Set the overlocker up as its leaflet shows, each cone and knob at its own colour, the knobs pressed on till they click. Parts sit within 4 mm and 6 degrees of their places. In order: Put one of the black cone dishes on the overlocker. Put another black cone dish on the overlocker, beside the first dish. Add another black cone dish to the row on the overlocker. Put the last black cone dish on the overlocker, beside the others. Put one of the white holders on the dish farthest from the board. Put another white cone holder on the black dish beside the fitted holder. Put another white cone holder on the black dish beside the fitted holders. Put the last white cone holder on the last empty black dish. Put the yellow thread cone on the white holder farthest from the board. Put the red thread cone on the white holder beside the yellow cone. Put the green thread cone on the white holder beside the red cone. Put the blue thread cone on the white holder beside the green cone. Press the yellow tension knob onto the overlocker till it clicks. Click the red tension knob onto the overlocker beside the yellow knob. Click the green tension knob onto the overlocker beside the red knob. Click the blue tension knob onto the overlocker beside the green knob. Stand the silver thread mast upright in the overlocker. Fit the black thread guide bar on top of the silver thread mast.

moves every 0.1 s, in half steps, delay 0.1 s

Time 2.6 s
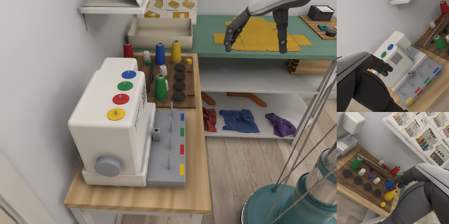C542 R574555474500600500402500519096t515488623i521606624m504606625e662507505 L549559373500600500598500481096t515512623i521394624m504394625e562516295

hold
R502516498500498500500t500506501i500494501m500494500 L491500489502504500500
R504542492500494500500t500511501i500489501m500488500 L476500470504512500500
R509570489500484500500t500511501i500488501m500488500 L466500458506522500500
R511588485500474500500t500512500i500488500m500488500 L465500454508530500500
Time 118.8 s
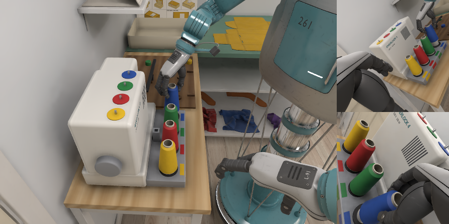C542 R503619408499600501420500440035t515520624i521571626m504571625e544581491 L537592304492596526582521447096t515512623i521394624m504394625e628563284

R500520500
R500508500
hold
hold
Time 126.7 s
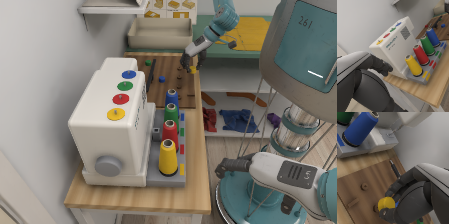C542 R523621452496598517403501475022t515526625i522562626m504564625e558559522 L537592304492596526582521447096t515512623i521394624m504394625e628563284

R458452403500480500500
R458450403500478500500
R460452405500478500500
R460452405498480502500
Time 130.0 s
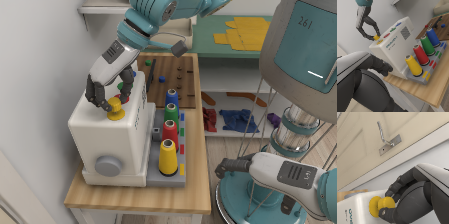C542 R470580349489598515420500440022t516526624i522562626m504563625e527545420 L537592304492596526582521447096t515512623i521394624m504394625e628563284

R500506496
R500510496e498496500
R500512498e496496504
R500512500t501521494i498486495m500494498e498500504
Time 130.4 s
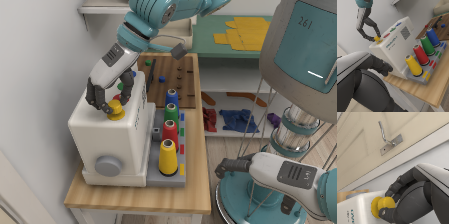C542 R470581349489598515420500440022t516526624i522562626m504563625e527544420 L537592304492596526582521447096t515512623i521394624m504394625e628563284

R500514500e500502504
R500514500e500502504
Re498500504
hold
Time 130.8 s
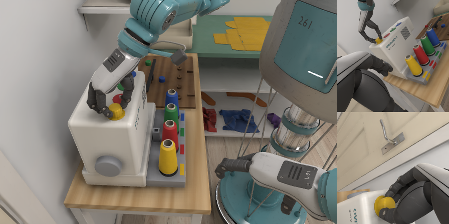C542 R470584348489598515420500440022t515526624i521562626m504564625e527544421 L537592304492596526582521447096t515512623i521394624m504394625e628563284

hold
hold
R500506502t504531489i499480492m501490496
R498510502t505539483i499474488m501487494
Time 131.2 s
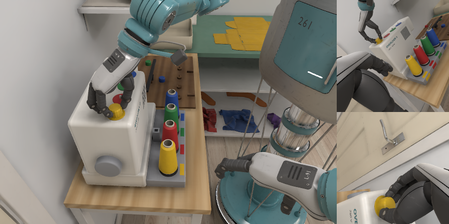C542 R470584348489598515420500440022t515526624i521562626m504564625e527544421 L537592304492596526582521447096t515512623i521394624m504394625e628563284

R498516502t505539483e498500504
R498524502t505540482i499473487m500486494e498500506
R498528504i501473488m500487495
R496532506
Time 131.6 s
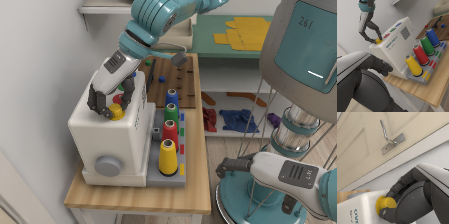C542 R470584348488598514420499440020t515527624i521561625m503563625e526544421 L537592304492596526582521447096t515512623i521394624m504394625e628563284

hold
R496528504
R496514506
R496502504
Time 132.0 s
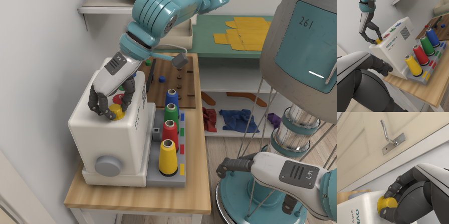C542 R470585348489598514420499440018t515527624i523558625m503563625e526544421 L537592304492596526582521447096t515512623i521394624m504394625e628563284

R496492504
R496486504
R496486504
hold
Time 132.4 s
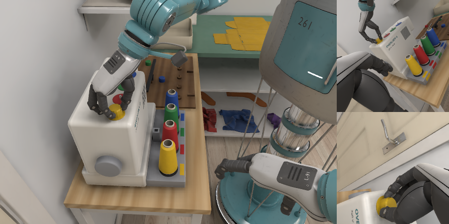C542 R470584348490598515420501440019t515528624i523559625m503564625e526544421 L537592304492596526582521447096t515512623i521394624m504394625e628563284

hold
R496490502t502521493i498488495m501492497
R496492502t500499500i500499500m500499500
R498494502i500501500m500501500
R498496502t500499500i500501500m500502500
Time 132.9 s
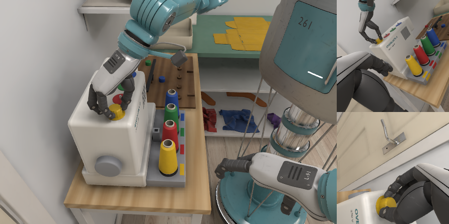C542 R470584348490598515420501440021t516526624i524560625m503564626e526543421 L537592304492596526582521447096t515512623i521394624m504394625e628563284

R498496502t500499499i500501499m500502499
R500490504t499498499i500502499m500503499
R507474514t499494500i500510500m500508500
R516458529t499493500i498515499m501509500
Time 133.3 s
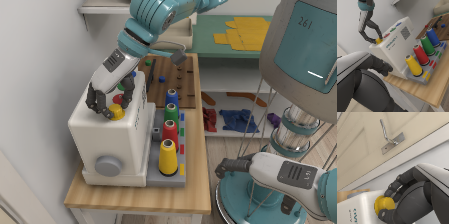C542 R470583349489598515420500440026t516524624i524563625m503567625e526543421 L537592304492596526582521447096t515512623i521394624m504394625e628563284

R531458558500502500500t500496500i497513499m501506500
R543470583500504500500t500499500i497505500
R546486599498510500500i499499500
R542494605496516500500e480526601
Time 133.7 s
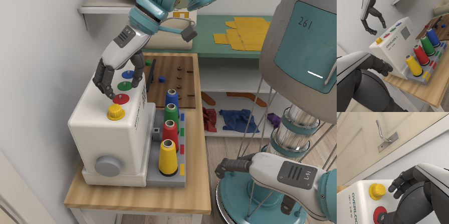C542 R475575360489598514419499441043t515518624i521578625m504575625e520546435 L537592304492596526582521447096t515512623i521394624m504394625e628563284

R540504605496522498500i500498500
R536512606496526498500
R530520606494530500500
R524526606494532500500
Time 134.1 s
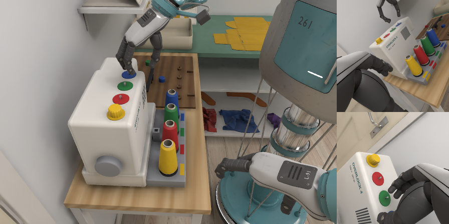C542 R484575381490599512412497453041t515519624i521575625m504575625e518553456 L537592304492596526582521447096t515512623i521394624m504394625e628563284

R520532605494532500500
R516536605494532500500
R510542605494534500500
R506544605492534500500e535514590
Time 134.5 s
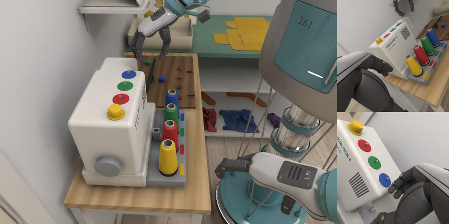C542 R488581403491599508403494475041t515519624i521575625m504575625e522559475 L537592304492596526582521447096t515512623i521394624m504394625e628563284

R502546602492534500500e537504588
R498548600492534500500e541500585
R494550598494536500500e541496577
R490552596494536502500
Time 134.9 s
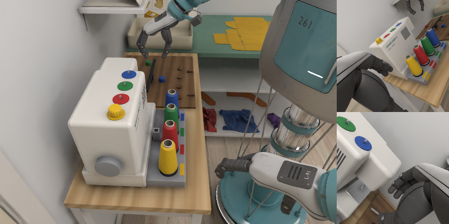C542 R489591425493600504400493500041t515519624i521575625m504575625e530561494 L537592304492596526582521447096t515512623i521394624m504394625e628563284

R486554593492534502500
R482556593492534502500
R478556593492534502500
R474556591492534502500
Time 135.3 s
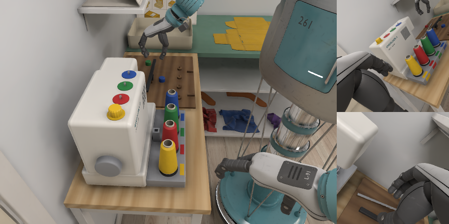C542 R486602445493600500404493526041t515519624i521575625m504575625e539558508 L537592304492596526582521447096t515512623i521394624m504394625e628563284

R469558588492534502500
R463558586492534502500
R457558584494534502500
R451558579494532502500e502504500
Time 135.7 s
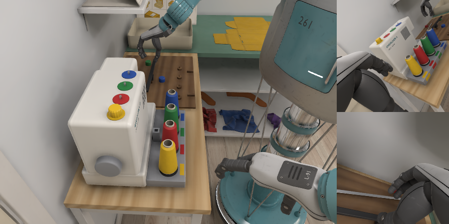C542 R478616466491600495415495552041t515519624i521575625m504575625e545556515 L537592304492596526582521447096t515512623i521394624m504394625e628563284

R445558575494530502500
R439554572494530504500
R436552570494528504500
R432550568494526502500
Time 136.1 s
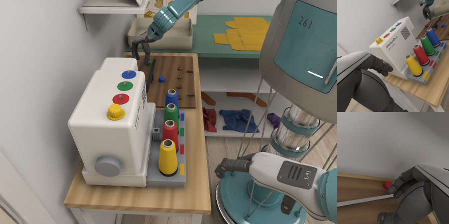C542 R466628482489599493429497570041t515519624i521575625m504575625e544560512 L537592304492596526582521447096t515512623i521394624m504394625e628563284

R426546566494524502500
R424540562496518502500
R431532554498510502500
R443522541
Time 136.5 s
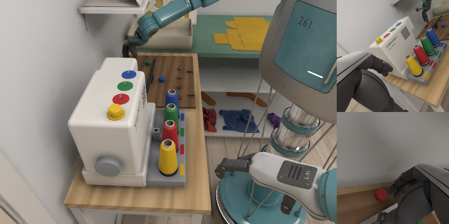C542 R453636494487599491439500580041t515519624i521575625m504575625e539566503 L537592304492596526582521447096t515512623i521394624m504394625e628563284

R467510522
hold
hold
hold
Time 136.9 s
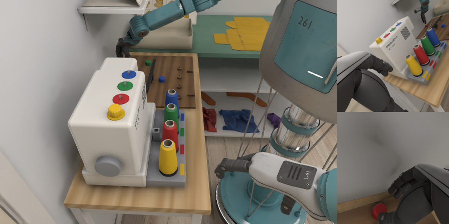C542 R445639500487599490441500580041t515519624i521575625m504575625e535567496 L537592304492596526582521447096t515512623i521394624m504394625e628563284

hold
hold
hold
R500500498
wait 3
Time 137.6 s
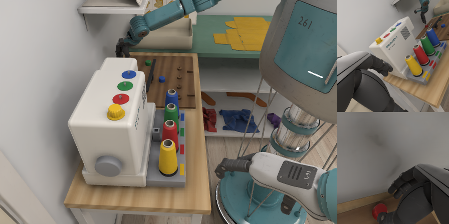C542 R445639500486599491441499580041t515519624i521575625m504575625e535567496 L537592304492596526582521447096t515512623i521394624m504394625e628563284

R502520498t500504500i500496500m500495500
R504540496
R502544496t500504500i500496500m500495500
R500532498t500504500i500496500m500495500
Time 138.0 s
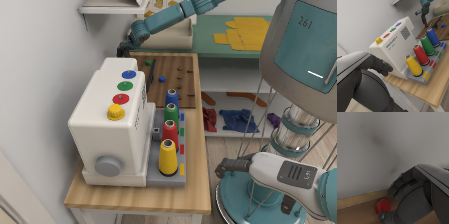C542 R446645499486599490440500580034t515522624i521571625m504571625e535569493 L537592304492596526582521447096t515512623i521394624m504394625e628563284

R500518500i500496500m500495500
Rt500503500i500496500m500495500
Rt500504500i500496500m500495500
Ri500496500m500495500
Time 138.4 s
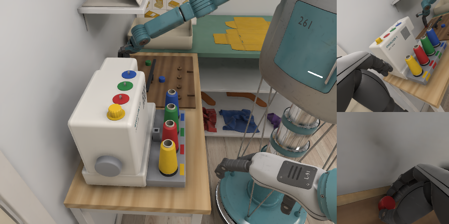C542 R446648499486599491440499580026t515525624i521567625m504565625e534571490 L537592304492596526582521447096t515512623i521394624m504394625e628563284

Rt500499500i500499500m501500500
Rt500507498i500497499m501498499
Rt501515496i500493498m500496498
R502498498t502521494i499490497m500493497
R515482485t502519495i499489497
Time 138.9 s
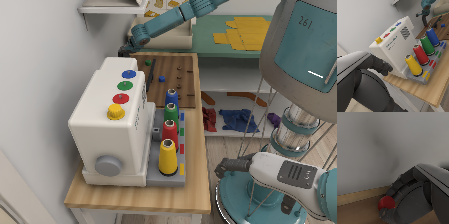C542 R446648499486599491440499580023t515526624i521565625m504564625e534571490 L537592304492596526582521447096t515512623i521394624m504394625e628563284

R530462468m501492497e524484560
R551452449500496500500t501518495i500488496
R566452432500490500500
R569450424500484498500
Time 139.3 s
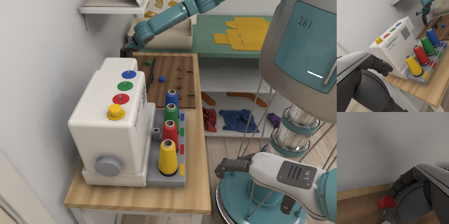C542 R453640491486599491439499579022t516527624i521565625m504564625e540567503 L537592304492596526582521447096t515512623i521394624m504394625e628563284

R567450422500478498500
R565450420498474498500
R563448420498470498500
R559446419500468498500
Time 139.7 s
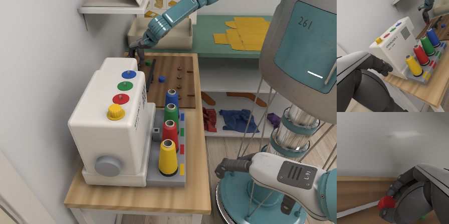C542 R467629474487599489427499568022t515527624i522564625m504563625e544562511 L537592304492596526582521447096t515512623i521394624m504394625e628563284

R557444417500468498500e499476514
R551440415498468498500e494478506
R545438417498466498500
R541436414500464498500
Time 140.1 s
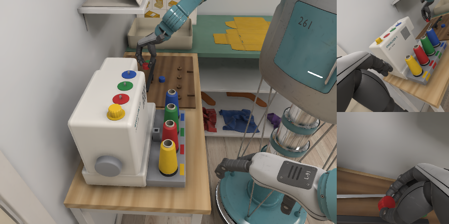C542 R478619459490599487415499552022t515527624i522564625m504563625e544558513 L537592304492596526582521447096t515512623i521394624m504394625e628563284

R537434414500464500500
R529432412500464500500
R525434411500464498500
R520434409498464498500
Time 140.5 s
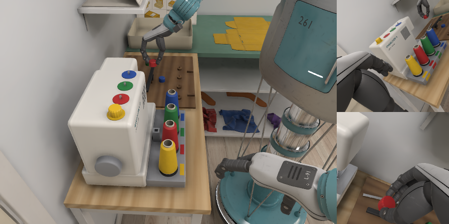C542 R486605441494599485404498529022t515527624i522564625m504563625e541558510 L537592304492596526582521447096t515512623i521394624m504394625e628563284

R516434409498466500500
R508436406500466500500e456504437
R502442404500468500500e452500429
R492448399500470500500t503518495i499490497
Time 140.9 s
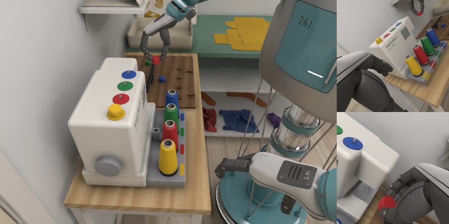C542 R489591422498599484400499503022t515527624i522564625m504563625e533560499 L537592304492596526582521447096t515512623i521394624m504394625e628563284

R484454397498470500500
R476462396498472500500
R470470396500474500500
R462480396500480500500
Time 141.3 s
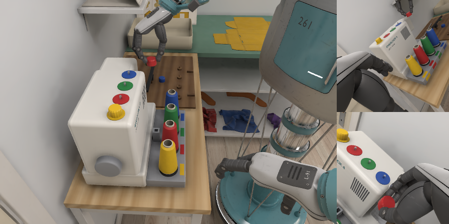C542 R486581400502599484402499482022t517527624i522565625m504563625e523560480 L537592304492596526582521447096t515512623i521394624m504394625e628563284

R456488395498486500500
R452498397
R450502401
R455504413
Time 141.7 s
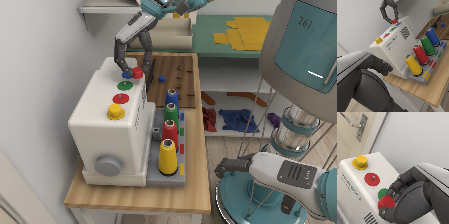C542 R478578378505599484404500471022t517527624i522565625m504563625e519556459 L537592304492596526582521447096t515512623i521394624m504394625e628563284

R466504430
R480502461t500519495i499489497
hold
R496502502
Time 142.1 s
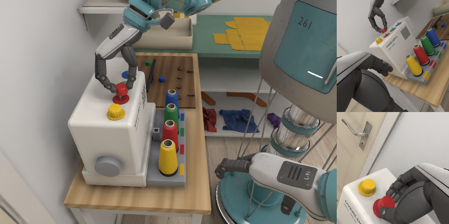C542 R471579363505599484404500471022t517527624i522565625m504563625e520552443 L537592304492596526582521447096t515512623i521394624m504394625e628563284

hold
hold
hold
hold
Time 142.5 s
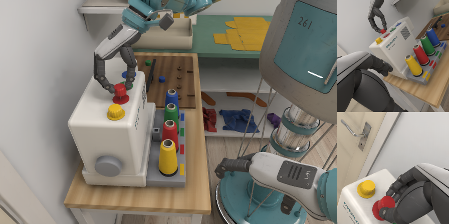C542 R470579363504599484404499471022t516527624i521565625m504563625e520552443 L537592304492596526582521447096t515512623i521394624m504394625e628563284

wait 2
R498506504
R496510506
R496508504
R498504500
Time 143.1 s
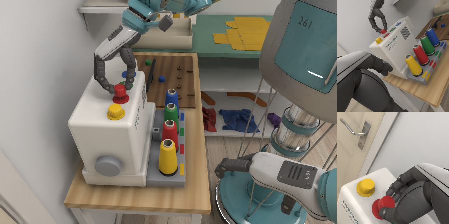C542 R470580364504599484404499471022t516527624i521565625m504563625e520553444 L537592304492596526582521447096t515512623i521394624m504394625e628563284

R500508500e498496504
R500512500
R500512500
R500516500
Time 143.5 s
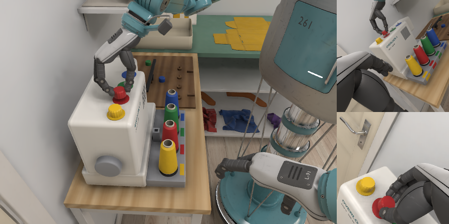C542 R470582364504599484404499471022t516527624i521565625m504563625e520553445 L537592304492596526582521447096t515512623i521394624m504394625e628563284

hold
R500504500
hold
hold
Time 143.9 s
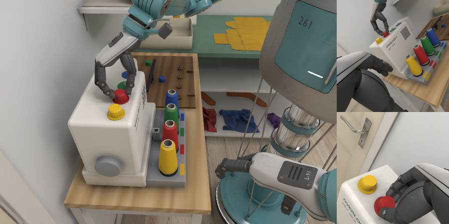C542 R470583364504599483404499471022t516527624i521565625m504563625e520554445 L537592304492596526582521447096t515512623i521394624m504394625e628563284

R500508502t503529489i499483494m500490496
R500512502t504536484i499477491m500487494
R498520504t504537483i498477490
R498526504t503537483i497475490m501485494
